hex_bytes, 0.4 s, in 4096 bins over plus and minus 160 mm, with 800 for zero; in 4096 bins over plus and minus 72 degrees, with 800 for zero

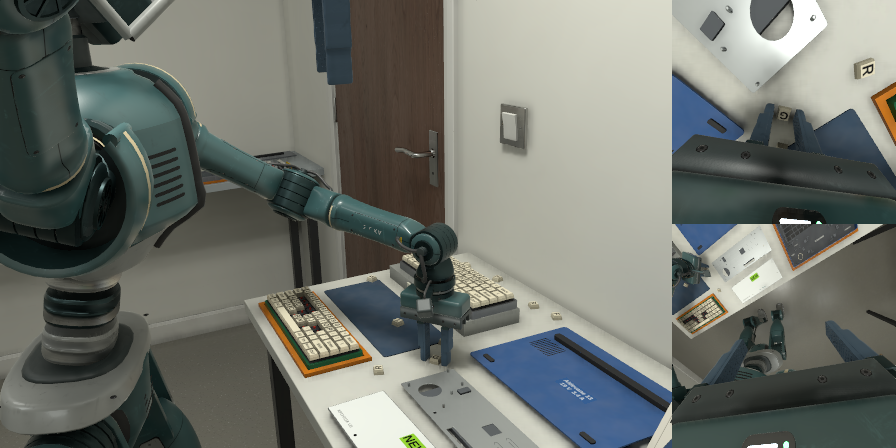R -6 48 601, 0 100 0, 10 0 -99, 110. L 139 586 985, 0 100 0, -84 0 54, 28. Base. Camera 599, -2 32 95, 100 6 0

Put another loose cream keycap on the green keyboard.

800800800800800800000800800800800800800E88800800800
